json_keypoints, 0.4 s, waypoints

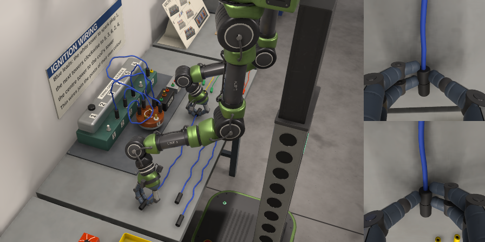R 323 -145 14, 7 -17 -98, 100 5 7, 10, tips 0 -12 144, 12 15 146, -12 15 146. L 328 398 16, 9 16 -98, -97 24 -5, 10, tips 0 13 144, 12 -14 146, -12 -14 146. Base. Camera -201 1328 1420, 28 -68 -68, -93 -38 0
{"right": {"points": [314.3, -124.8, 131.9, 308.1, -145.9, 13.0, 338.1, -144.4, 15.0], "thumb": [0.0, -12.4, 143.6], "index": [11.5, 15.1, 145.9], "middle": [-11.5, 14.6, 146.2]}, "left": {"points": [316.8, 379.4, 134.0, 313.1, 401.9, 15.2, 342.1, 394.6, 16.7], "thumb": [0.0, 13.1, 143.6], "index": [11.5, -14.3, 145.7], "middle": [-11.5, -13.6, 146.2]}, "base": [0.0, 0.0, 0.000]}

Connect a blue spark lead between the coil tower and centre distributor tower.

{"right": {"points": [308.2, -144.8, 177.7, 325.6, -148.3, 58.6, 345.0, -148.8, 63.1], "thumb": [0.0, 5.6, 135.6], "index": [11.5, -1.9, 138.9], "middle": [-11.5, -2.4, 139.2]}, "left": {"points": [307.5, 355.2, 196.7, 325.6, 360.9, 77.8, 344.8, 357.5, 82.2], "thumb": [0.0, -4.9, 135.6], "index": [11.5, 2.7, 138.7], "middle": [-11.5, 4.4, 138.2]}}
